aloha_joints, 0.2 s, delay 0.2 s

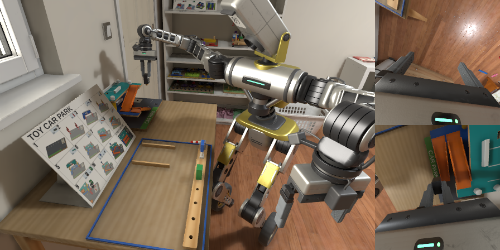R joints 78 120 -60 100 -72 101 -49, 209 -564 241, 15 11 -98, 56 -83 0, 21. L joints 109 46 -97 66 100 -101 68, 531 348 241, 0 -1 -100, -75 66 0, 110. Torso joints 285. Base. Camera 901 355 613, -64 -57 -51, -67 74 2
[1.907, 0.807, -1.698, 1.144, 1.738, -1.769, 1.194, 1.00, 1.355, 2.096, -1.052, 1.751, -1.252, 1.760, -0.849, 0.19, 0.285, 0.000, 0.000, 0.000]

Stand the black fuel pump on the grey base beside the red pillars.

[1.909, 0.805, -1.698, 1.141, 1.739, -1.772, 1.193, 1.00, 1.148, 2.027, -0.975, 1.266, -1.294, 1.770, -1.250, 0.00, 0.283, 0.000, 0.000, 0.000]
